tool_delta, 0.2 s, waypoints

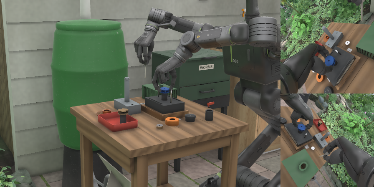R 30 326 1783, 0 100 0, -57 0 -82, 4, tips 14 37 124, 24 54 125, 6 59 124, -10 43 56, -22 41 50. L 104 406 1603, 0 100 0, 100 0 9, 34, tips 15 -21 124, 24 -70 125, 6 -68 125, -10 -43 56, -22 -42 51. Base. Camera 519, 0 26 97, 100 -1 0

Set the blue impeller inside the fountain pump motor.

R500500500500500500496t502512496i499495498m500491495r500500500l500500500 L500500501500500500485t502479495i499510498m499509496r500500500l500500500 B500500500
